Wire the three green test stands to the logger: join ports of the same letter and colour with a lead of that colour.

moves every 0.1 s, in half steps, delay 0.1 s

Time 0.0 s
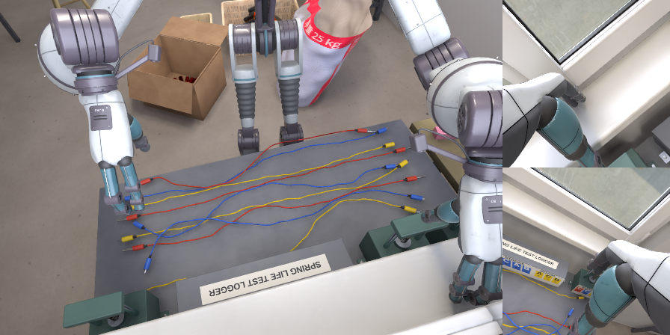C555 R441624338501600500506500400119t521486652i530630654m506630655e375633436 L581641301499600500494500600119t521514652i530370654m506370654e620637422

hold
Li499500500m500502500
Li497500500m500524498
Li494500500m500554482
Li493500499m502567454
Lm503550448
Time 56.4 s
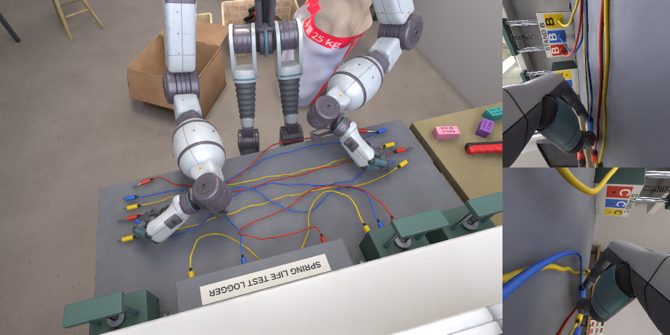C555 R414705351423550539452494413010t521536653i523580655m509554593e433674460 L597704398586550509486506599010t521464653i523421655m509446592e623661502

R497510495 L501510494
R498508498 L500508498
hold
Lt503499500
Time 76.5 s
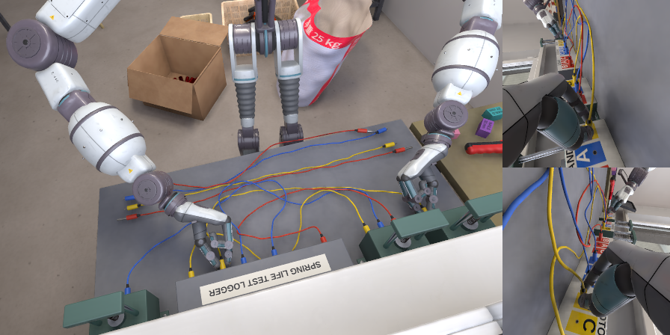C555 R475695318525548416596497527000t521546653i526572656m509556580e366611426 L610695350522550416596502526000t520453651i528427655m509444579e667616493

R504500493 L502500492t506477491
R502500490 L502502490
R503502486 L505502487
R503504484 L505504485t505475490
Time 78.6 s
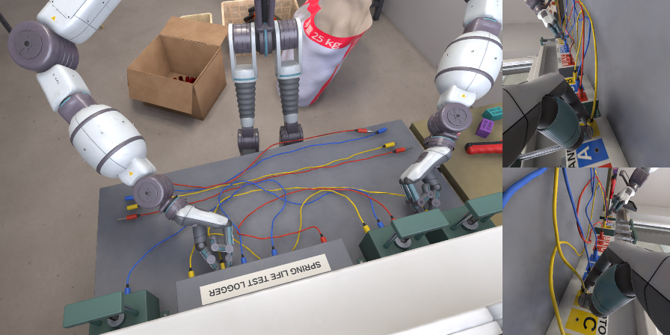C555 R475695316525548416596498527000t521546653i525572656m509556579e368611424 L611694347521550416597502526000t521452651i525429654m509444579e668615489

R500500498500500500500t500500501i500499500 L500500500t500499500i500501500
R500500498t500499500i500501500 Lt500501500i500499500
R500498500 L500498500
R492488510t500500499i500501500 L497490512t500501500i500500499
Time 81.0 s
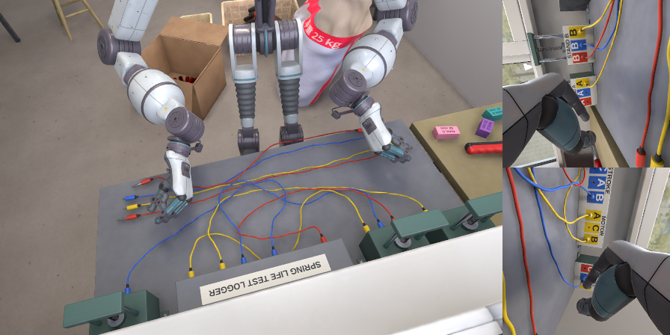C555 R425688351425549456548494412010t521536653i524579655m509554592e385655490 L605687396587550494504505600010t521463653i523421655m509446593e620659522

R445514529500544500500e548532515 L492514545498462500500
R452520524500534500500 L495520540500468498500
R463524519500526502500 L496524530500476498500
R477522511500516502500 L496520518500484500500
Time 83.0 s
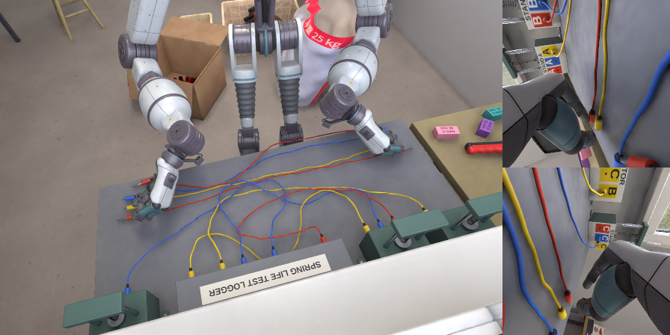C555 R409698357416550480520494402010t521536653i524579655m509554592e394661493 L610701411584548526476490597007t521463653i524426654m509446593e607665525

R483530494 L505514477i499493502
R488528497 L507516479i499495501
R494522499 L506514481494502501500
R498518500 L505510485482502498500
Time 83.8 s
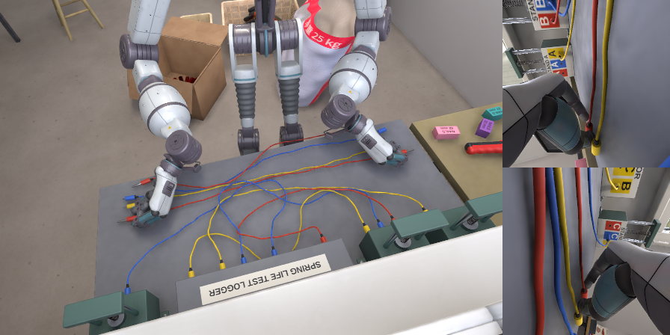C555 R406706356415550480520494402010t520537653i524579655m509554592e395662493 L611705405585549518477505597010t520463653i523420655m509446593e606666524

L500504500498500500500
R500504500t503500500 Lt502500500
Lt503496500i501505499m500500498
Rt503501500 Lt502492499i501508498m500501496
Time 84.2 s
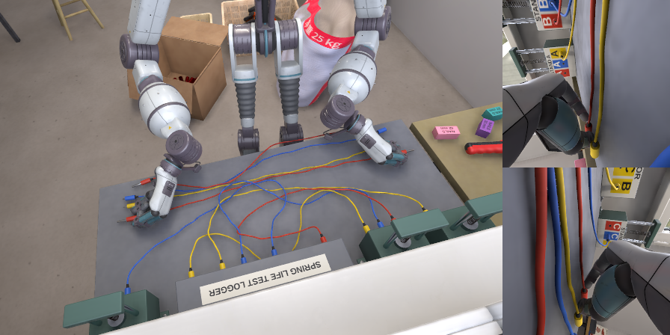C555 R406706356415549480520494402010t520537653i523579655m509554592e395662493 L611705405585549517477506597010t519463653i523420655m509446593e606666524

Rt502504500i500497500 Lt503488497i502513496
Rt502505500i501496500 Lt503487497i502514496m500500496
Rt502505500i501495500 L500502500m500500496
Rt502505500i501494500 Li502511497m500500496
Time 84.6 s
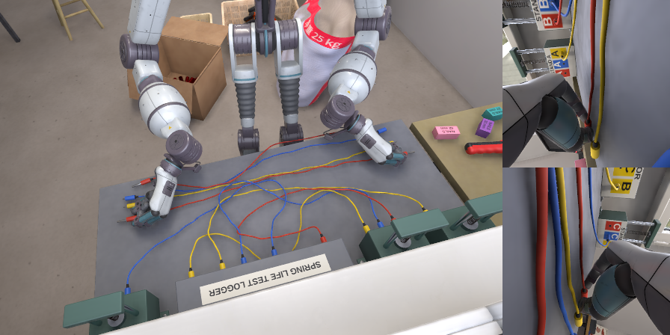C555 R406706356415549480520494402006t520540653i523578655m509554592e395662493 L611705405585549517477507597000t521455651i524425654m509446588e606665524

Rt502505500i501493500 Li502511497m500500496
Rt501505500i501492500 Lt502493498i502512497m500500496
Rt501505500i501491499 Lt501492498m500500496
R498502502t501501499i501494498 Lm500500496
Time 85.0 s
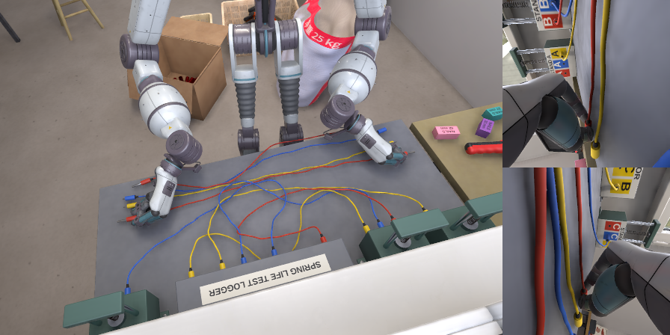C555 R406706356415549480520494402001t520544654i523575656m509554592e395662493 L611705405585549517477507597000t521455652i524426654m509446583e606665524

R500490500t502506498i502490497m500500499e493496494 L500492498
R505472495t502512496i503485495m500499496e492496490 L501478496t501491497i502513496m500499498
R519450486500498500500t501514496e496498483 L502462490502508500500t501492498i501510497m500499498
R541438482500492500500t501510497i501492497m500500496e499500477 L505458487502520498500t501496499i501505499m500498498
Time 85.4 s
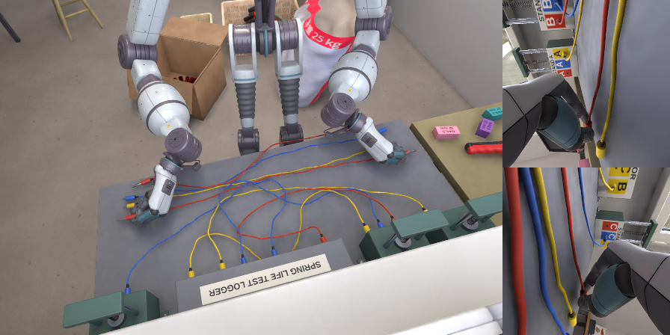C555 R408700355416550479520494402000t521543653i525572656m509554589e393661491 L611701404586549515479506598000t521456652i524427654m509445579e608665524

R571440483500482500500t501508498i500493498m500500496e499500477 L507460485505530497500t501497499i501504499m500499499
R600450483500470500500m500500496e495498478 L508462481505536497500t501496499
R618462485500460500500t502507498m500500496e488492481 L511466478505540497500m500500501
R623476492502452500500t502508498i502490497m500500496e479486483 L514470474507544497500t501494498i501506498
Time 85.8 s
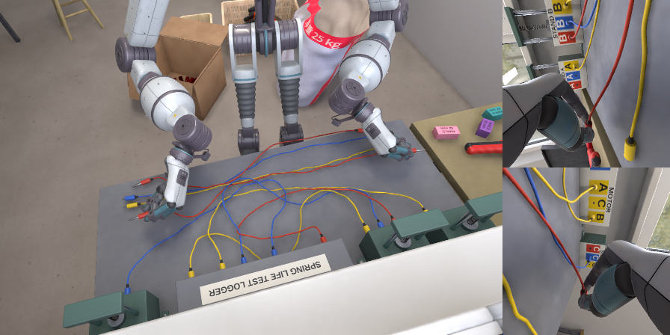C555 R428689350422550462540494408000t521544653i524573656m509554585e392661487 L613692399588547495504503600001t521456652i524426654m509444579e624656526

R620486495502448500500t502510497i502489496m500500496e469478483 L516476473507544497500t501493498i501508498
R615494499500446498500t502511497i502488496m500500497e462474479 L516482473507544497500t501491497i501509497
R606498501500446498500t502513496i502487496m500501497e458470475 L517486471507546497500t501490497i501510497m500500499
R604502502500446498500t502514495i502485495e458468468 L519492469507546497500t501489497i501511496
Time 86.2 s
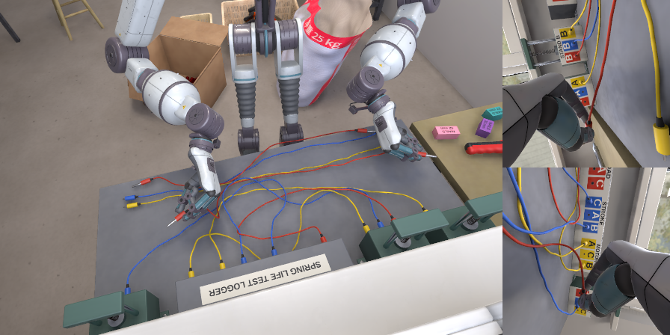C555 R451686349438549439568494427000t521544653i524572655m509554581e388657483 L615688392585545472533498595000t521456652i524427654m509444579e640644525

R602500500500446498500t502515495m500502498 L521494468504546499500
R600506501502446498500 L523498468506546499500
R598508501502446498500t502514496 L523500468507546497500t502489497e580390460
R600508499502444498500 L523504468507546497500
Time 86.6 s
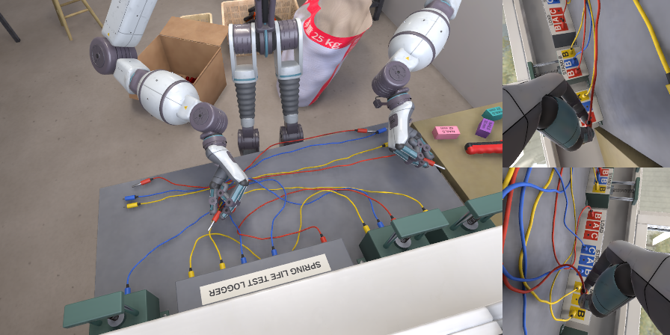C555 R477686349470549418592494462000t521545653i524573655m509556578e379650472 L619687384570545444565492575000t521456652i524427654m509444578e663617518

R603510498502446498500 L524508466506546499500
R607512497503446497500 L524510464506544499500
R611514496503450497500 L524514464507542497500
R615516490502454498500 L527516463507542497500
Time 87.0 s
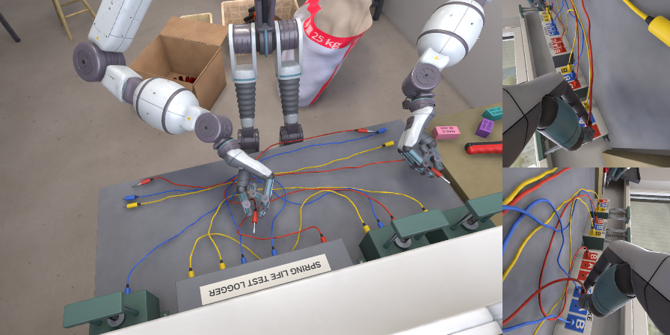C555 R499688348499549413600494495000t521544653i524572655m509556578e377645458 L622688377552546428584489554000t521455652i524427654m509444578e671604512

R612522486502460498500 L525520462507540497500
R603524479502468498500 L523522460506536499500
R582526473502480498500 L521522462504528499500
R553524464502490498500 L516518463502516500500
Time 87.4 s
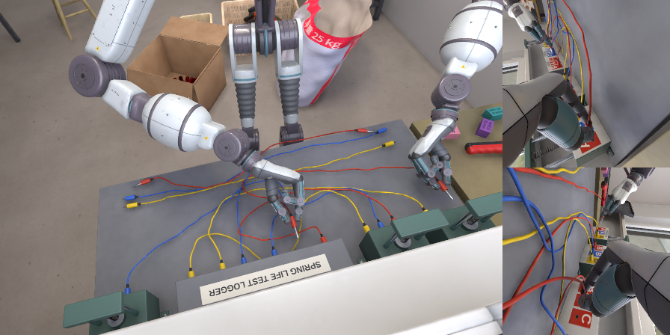C555 R525692345522549416597493521000t521544653i524572655m509556578e387641432 L626693367531548418595485527000t521455652i524427654m509444578e674600504

R528518467 L509514469502508500500t501491497i502510497
R510508482 L504506482t501495499i501505499
Rt503512496i502487496 Lt501496499
Rt502508498i501491498 Lt500497499i500504499m500500501
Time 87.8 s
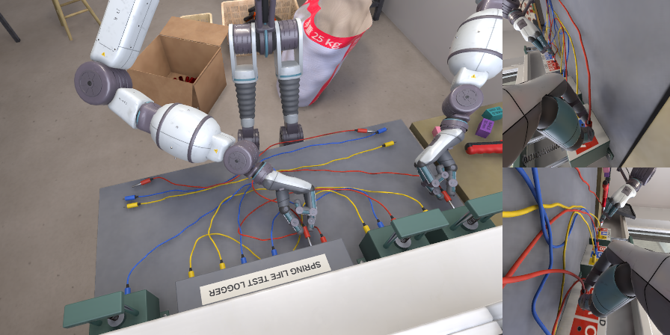C555 R529695340524550416597493523000t521544653i524572655m509556578e391640427 L627695363528549417596485523000t521456652i524426655m509444578e673601500

Rt502507498i501493498
Rm500499501
hold
R498500498498498500500 L502500498500498500500
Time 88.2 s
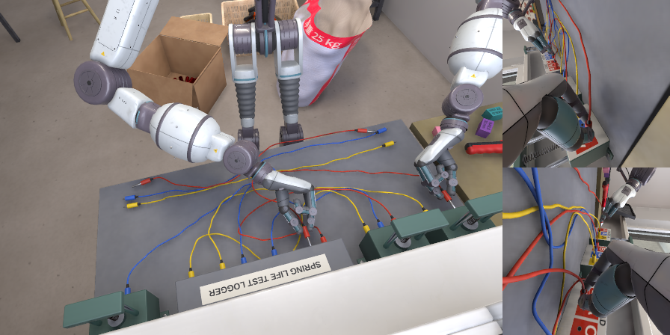C555 R529695340524550417597493523000t521544653i524573656m509555579e391640427 L627695363528549417596485523001t521456652i524426655m509444579e674601500

R497500495496498499500 L502500498
R498500491496498499500 L503500495498498500500
R500500490 L504500491
R503500488 L503500486
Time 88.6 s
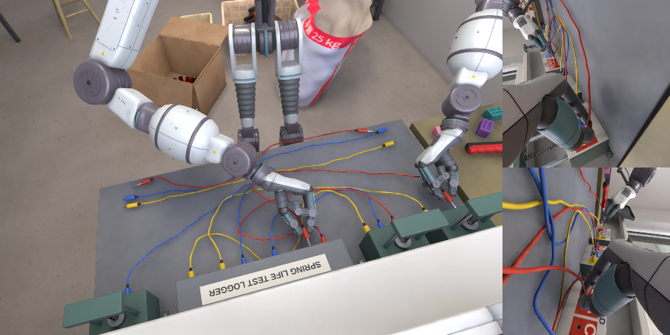C555 R529695339525548416597493525000t521544653i524573656m509555579e391640427 L628695362529549418596485525001t521456652i524426655m509444579e673602500

R505500489 L503500486
R502502490 L502500490
R502500492 L501500494
hold
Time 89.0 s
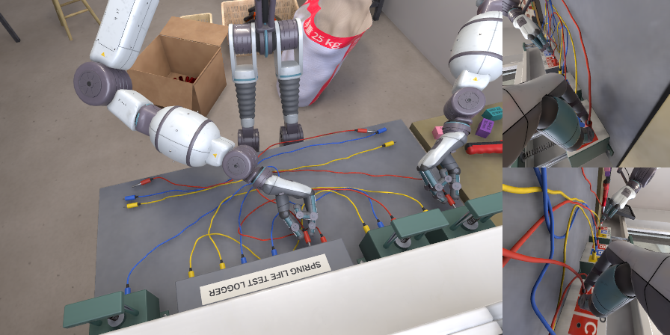C555 R529695337525548416597493525000t521544653i524573656m509555579e392640425 L628695359529548417596485525001t521456652i524426655m509444579e673602499

L500500500
hold
hold
Ri501491498m500500501 Lt501494499i501507498m500501501
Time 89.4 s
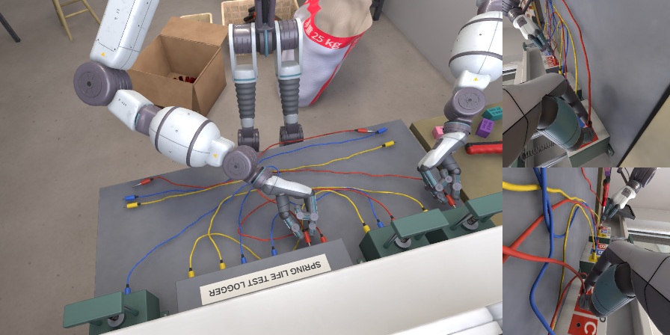C555 R530695336525548416597493525000t521544653i524573656m509555579e392639424 L628695359529548417596485525001t521456652i524426655m509444579e673602498

R501500496t502513496i502487496 L501500496t501490498i502511497
R501502494t502514496i502485495 L502502492t501488497i502513496
R502502490t502515496i502485495m500500499 L502502490m500499499
R502500490 L502500490t501488496i502513496
R502498490 L502500492
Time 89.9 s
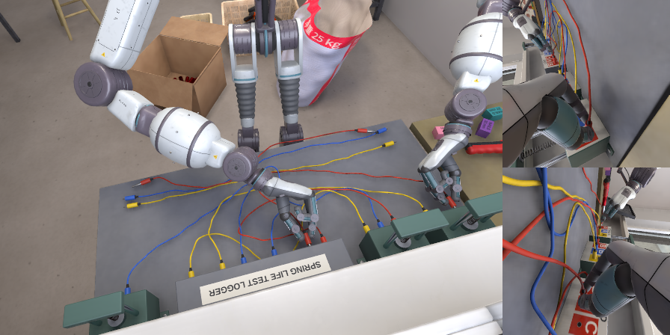C555 R530695335525548416597493525000t521544653i524572656m509555580e393639423 L629695358529548417596485525000t521455653i524427655m509444579e673602497

R502498490t503518494i503482494 L502500490t502486495i503515495
R502500490t503521492i504479492 L502500490t502484495i503518494
R503500488t503524491i504476491 L502500490t502481493i503521492
Rt504526490i505473489 L502502492t503478492i504523491
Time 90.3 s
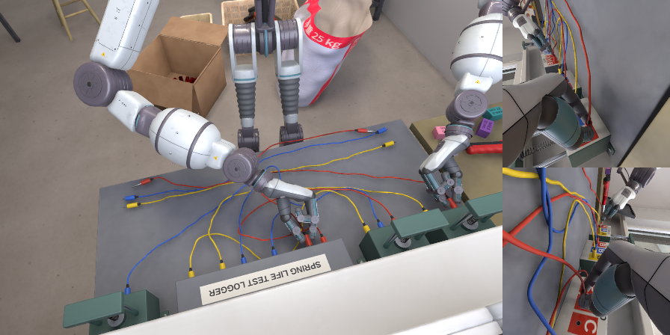C555 R530695334525548416597493525000t521545653i525572656m509555579e393639422 L629695356529548417596485525000t521455652i525427655m509444579e673602495

R502500492t504529488i505470487 Lt503475490i504526489
Rt505530487i506469486 L501500494t504473489i505528488
R502500492 L502500492
R503502488t505529488m500501499 L505500489
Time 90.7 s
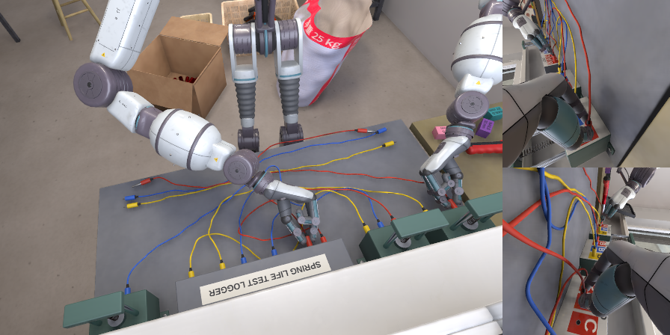C555 R530695333525548416597493525000t521546653i525572656m509555579e394638422 L629695356529549417596485525000t520454652i524427655m509444579e673602495

R503502486 L505502487
R501502484 L505502485
R502504480 L506502483
R503504478 L506502483
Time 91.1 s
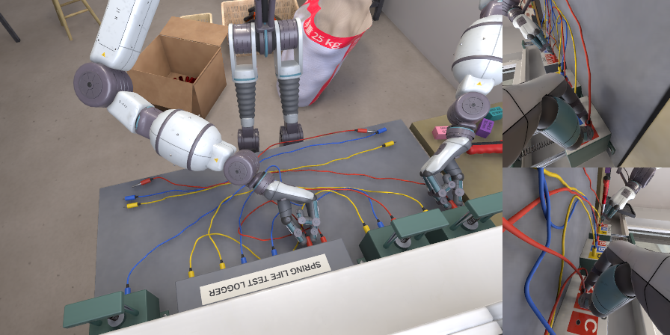C555 R531695333525548416597493525000t521545653i524572655m509556578e394638421 L629695355529549417596485525000t520454652i524427655m509444579e673602494

R505504479 L506504483
R504504482 L505502485
R501504484 L505502485
R502504482 L506504483
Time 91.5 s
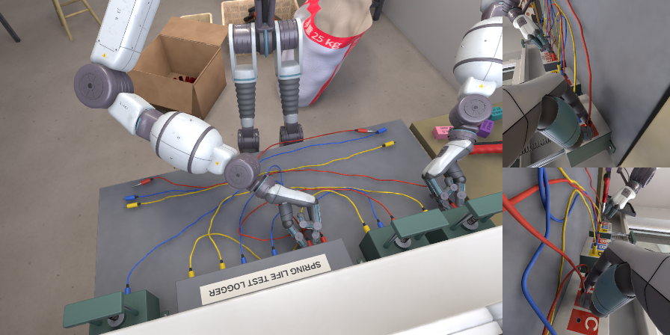C555 R531695330525548416597493525000t521545653i524572655m509556578e395638419 L630695353529549417596485525000t520454652i524427655m509444579e673603492

R502504480 L507504479
R502504480
hold
hold
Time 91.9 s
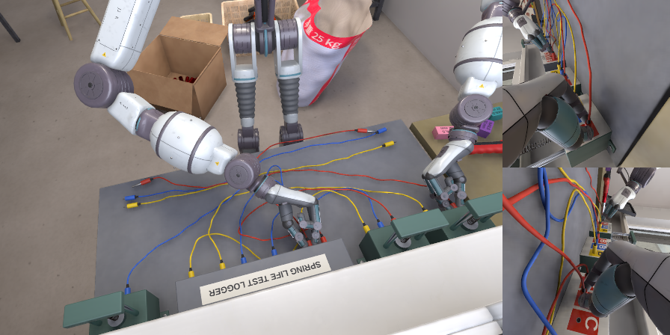C555 R531695330525548416597493525000t521545653i524572655m509556578e395637419 L630695353529549418596485524000t521454652i524427654m509444579e673603491

R502502490t502517495i503482494 L504502491t502485495i503516494
R500502498t500502500i500498500 L500502498t500499500i500502500
R500502500t500499500i500501500 L500502498t500501500i500499500
R498500500 L500500500
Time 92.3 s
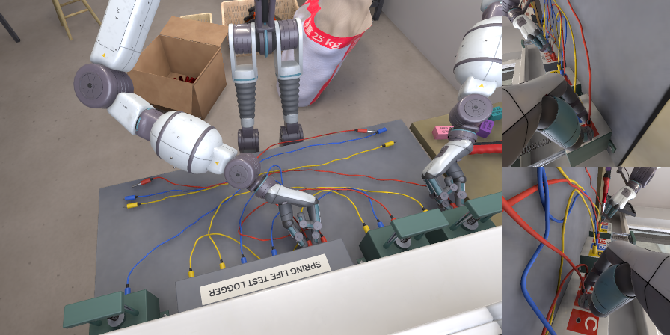C555 R531695330525548416597493525000t521544653i524573656m509556578e395637419 L630695353529549418596485524000t520456653i524427655m509444579e673602492

R488490510t500500499i500500499 L496492509t501500499
R474480523t501499499i500500499 L489482522i500499500
R452474541500504500500t500496500i499502499 L479476538500496500500t500504500i499496500
R432476551500510500500t500493501i499505499m500499506 L468476552500492502500m500501502
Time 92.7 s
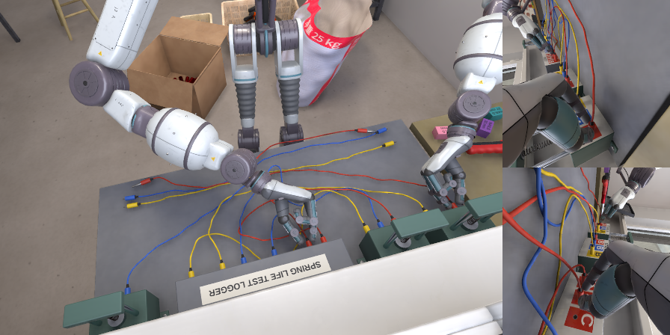C555 R528692333525548416597493524002t521543652i524575655m509556578e392637421 L629693356529549418596485525001t521456652i524425655m509444579e674600494

R418478558500518500500m500499505 L460478563498486502500t500505501m500499505
R411482558500526500500i499503500m500499509e449528614 L455482566495480503500t501504501m500500506e502490537
R410488556498532500500m500500504e456524615 L453486567495474503500m500503507e496502536
R411490552498534502500i500499500m500497506 L448488569495470503500m499502508e490518537
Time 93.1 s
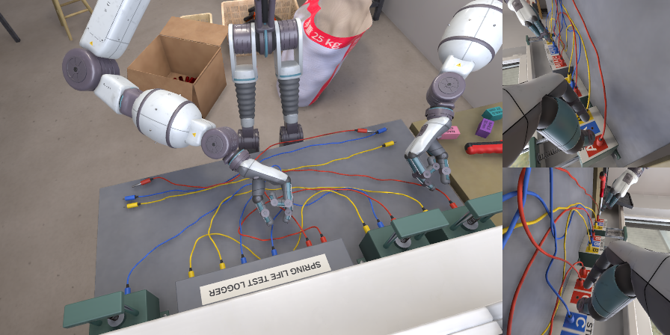C555 R506688347509549413600493507010t521537653i523580655m509555586e377640445 L619689371540548422591488539009t521462653i523421655m509445585e675596503

R411488550498536502500m499498505 L448490570495466503500e483534539
R411496552500540500500 L450496569493466503500m499499504e476552544
R411496552498544500500m500501502 L451496565493466505500m500500503
R407494551498546502500m500501502 L449496567493462505500m500500502
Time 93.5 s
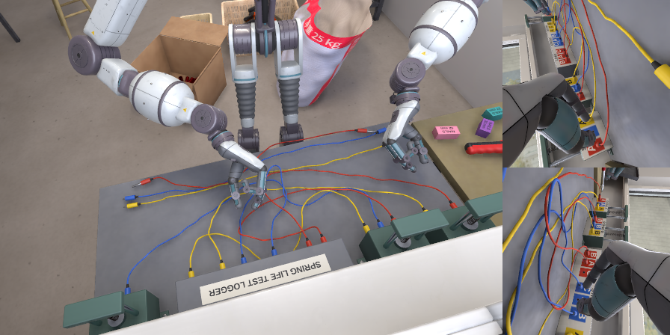C555 R485687357485550414597493479009t521537653i523580655m508553591e373644470 L609687387556547432579492560009t521463653i523421655m508446592e670606512

R398496554498552502500m500501502 L444496570493460505500
R392500556498554502500 L439500573495458505500
R389502558500556502500m500501501e522514607 L439502573495456505500e401614570
R388502555500556502500e520506595 L439502575493456503500e386610571
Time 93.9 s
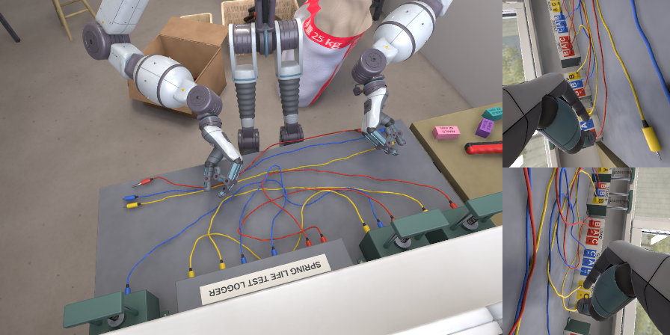C555 R464686368459550424586493449010t521537653i523580655m508554593e374646489 L599687401570548448561497579009t521463653i523421655m508446593e659622523

R386504553500554502500e522504589 L439504575493458503500e376602573
R384508552500552502500e517500582 L436508578493460505500e370590572
R382510554500548502500e510492574 L436510578495462503500e371574568
R391512550500540502500e505484562 L441512571495468503500e385554557
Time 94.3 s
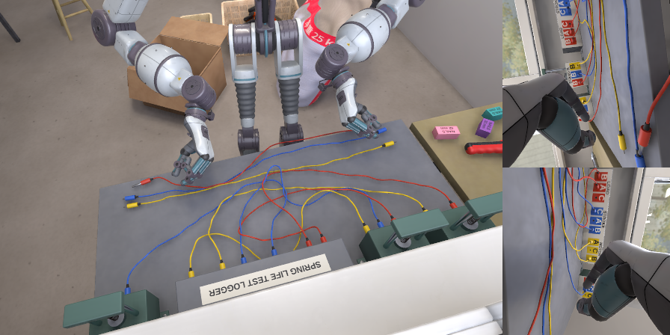C555 R435688382432551447558494419010t521537653i523579655m509554593e375644511 L586688421582549472531503595009t521463653i523421655m508446593e628645542

R402516544500532502500e501482551 L450514561496474501500e408536545
R423520534499524504500e500484539 L461520547498482502500
R443522524500518502500e502490527 L472522533498488502500
R468518514 L486518517500492500500
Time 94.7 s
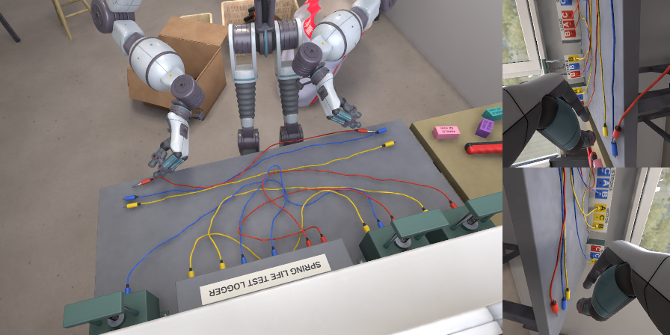C555 R418691389424550459544494410010t521537653i523579655m509554593e374640518 L578691431585550482517506598009t521463653i523421655m508446593e615650549

R489508506 L494508507
R498502502500502502500
hold
hold
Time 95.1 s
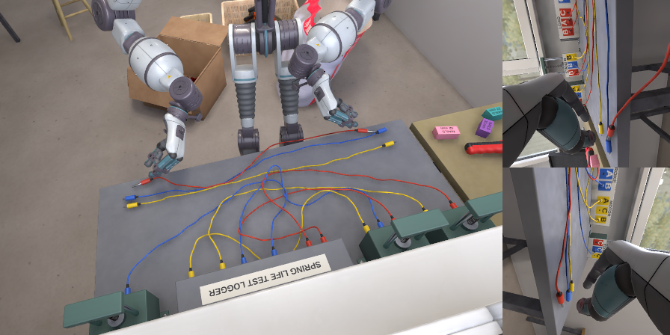C555 R415692391422549462541494409010t521537653i523579655m509554593e374640521 L577692433585550484515506599009t521463653i523421655m508446593e612651550

R492514498500502500500 L514512501
R480532496502504500500 L532530503
R475540492 L538538502500498500500
R475536491 L533536499
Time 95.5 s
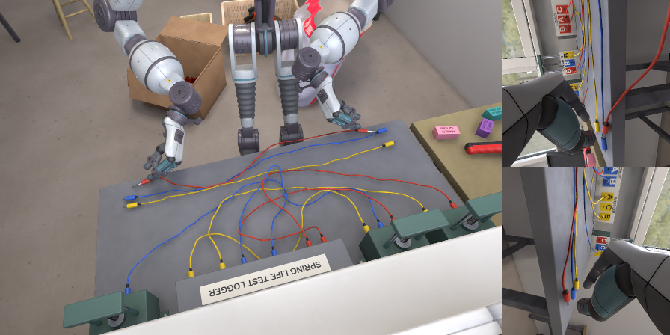C555 R412698390421549464539495408010t521537653i523579655m509554593e376641520 L582697433586550485514506599009t521463653i523421655m508446593e615649551

R481532492 L519532496
R489528495 L511528498
R497522497e503504497 L506522499
R498518500e501502496 L502518500
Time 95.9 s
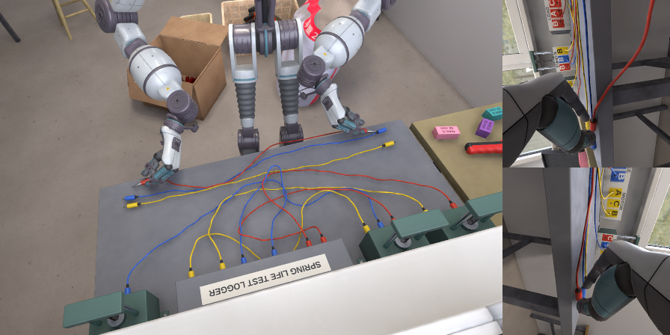C555 R409704389421549464539495408010t521537653i523579655m509554593e376642520 L585704433586550485514506599009t521463653i523421655m508446593e616649550

R500512500e502502498 L500514498
R500510500e504504501 L498510500
R500506500e502502500 Li500499500
hold
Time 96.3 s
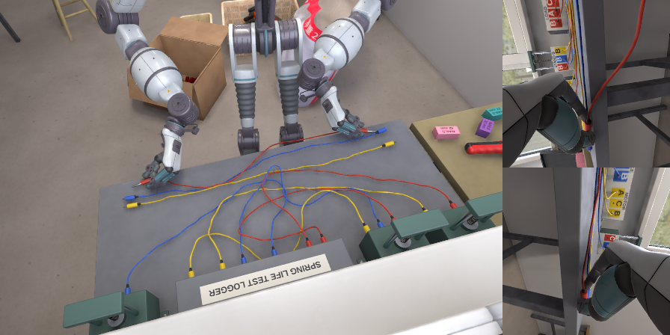C555 R409706389421549463539495408010t520537653i523580655m509554593e377642520 L585705433586549485514506599009t521463653i523421655m508446593e616649550

Rt501500500 L500504500
hold
Rt501502500
Rt501505500i501496500 L497504497t500496500i500504500
R502502500t501506500i501495500 L495502497t500495500
R504502501t501506500 L495502497i501505500
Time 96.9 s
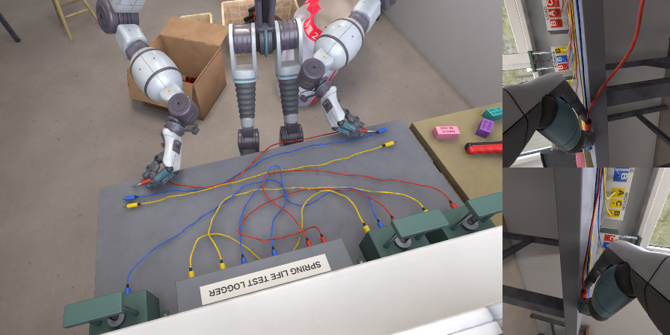C555 R409706389421549463539495408008t521539654i523579655m509554593e377642520 L585705433586549485514507599007t521461653i523422655m508446593e615649550

Rt501503500i501493500 L496502499t500495500i501506500
Rt501501499i501493499 Lt501496500i501506500
Ri501492499 Lt501496500i501507500
Ri501491499 Lt501500500i501509499
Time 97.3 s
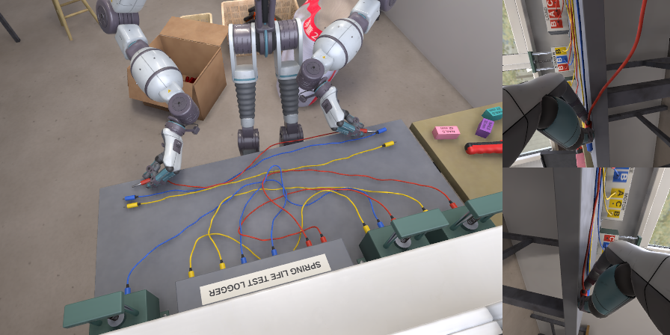C555 R409705389421549463539495408005t521540654i523576656m509554593e377642520 L584705432586549485514506599002t521457653i523424656m508446593e615649550

R500502500 L498502500t501498499i501506498
R501492496t500499500i501492499 L499490494t501492497i502511496m500500498
R503478488t500503500i501493498m500500499 L501474486t502486496i503514495m500501496e508502490
R506460473500494500500t501509498i501492497m500500496 L497456467500502500500i502512496
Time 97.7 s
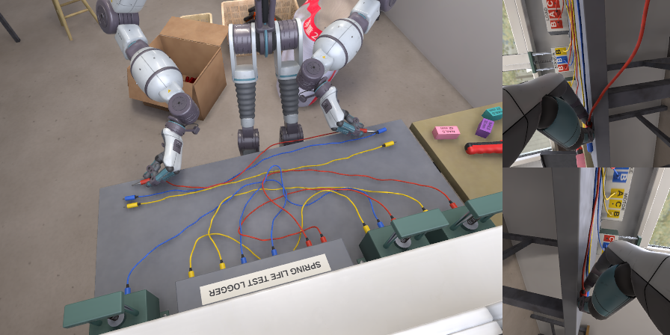C555 R410705388421549463539495408002t521540653i524571656m509554593e377642520 L584705432586550485514506599000t521458653i524428655m508446592e615650550

R509450459500486500500i501494498 L491448447500506500500t501491498i501507498m500500496
R510452445502474502500i501495498m500500496e442458448 L478448424502516498500t501493498m500500496
R510458435503462503500t501507498m500500496 L465456406502524498500m500500496
R509466430503456503500t501508498i501493498m500500496 L451464397502532498500t501492498m500500496e518528418
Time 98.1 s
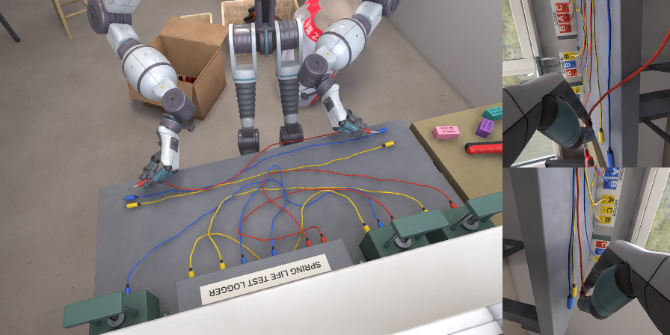C555 R412695380425549455549495413001t521541653i524570655m509554589e370638513 L582694421585549480520505598000t521457653i524428655m508446587e616653542

R509474432502454500500t501509497i501491497m500500496 L441474395502538498500t501490497i501510497m500500496e524524409
R508482434502452500500t502510497i502489496m500500496 L432482397502544498500t502488497i502511497m501500496e528518408
R506484434503452503500t502512497i502488496m500500496 L428488400504548499500t502487496i502512496m501500496e531512406
R504490435503452503500t502513496i502487495m500500496 L421494403504550499500t502486495i502514495m500499497e534506401
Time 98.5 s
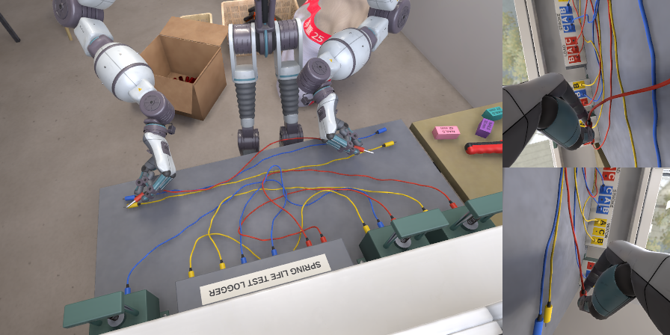C555 R415689362445548432577498437001t521541653i524570655m509555584e353619495 L567688395576548456548503587000t521456653i524428656m509446582e621660519

R504492435504452501500t502514496i502486495m500500496 L419498404504552499500t502485496i502515495
R502496435504452501500m500501497 L416502408504552499500m500498499
R502498435503452503500 L415504412504552499500t502486496
R501502439503454503500 L419506421504546499500m500499499
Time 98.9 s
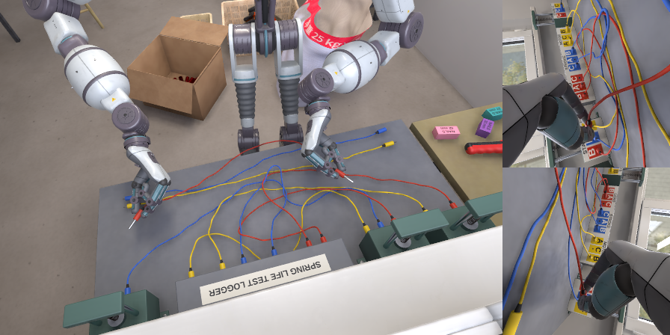C555 R418687350467548419593501463000t521542653i524570655m509555579e348611484 L551687376560548436573499568000t521456653i524428655m509445579e625661502

R501504441502460500500 L428510429504540499500
R500506443502462500500 L431512434504536501500e514484401
R501510441504462501500e507494432 L431514434504534501500
R500514434503462503500e518514434 L429516429504532501500
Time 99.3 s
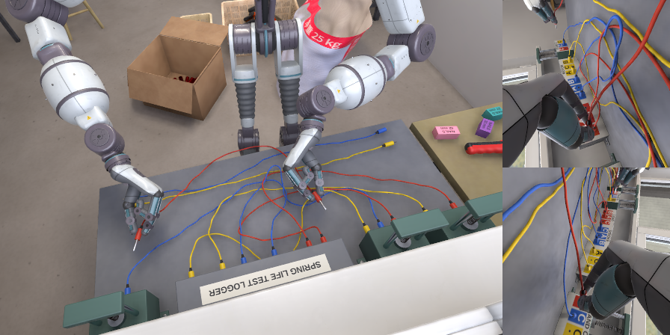C555 R420688337492548413600503492001t521542653i524570655m509556579e347606471 L534688360540548422590496544000t521456653i524428656m509444578e626659480

R505524431503464503500e531536433 L432522428504526501500
R508530428504468501500e540546429 L440526429504520501500
R508530436504478501500e541544435 L458528438504514501500
R508522446e533534450 L484524443
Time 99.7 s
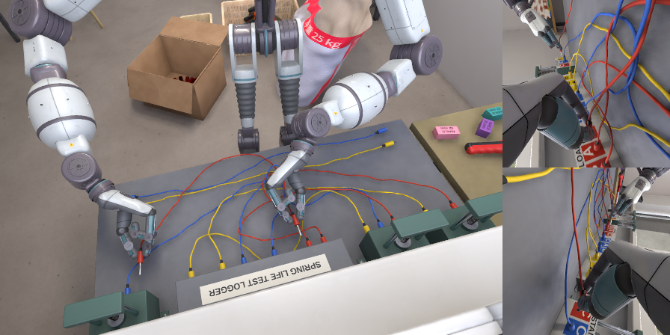C555 R422693322514550414598504519001t521542653i524570655m509556579e353612456 L519692344525549417596495526000t521456653i524428656m509444578e622657461

R507512467 L498516463
R506506489t502512497i502489497 L501508486
Rt502508498i501493498 L500500498
Rt502506498i501494498 Lt502490497i501511497
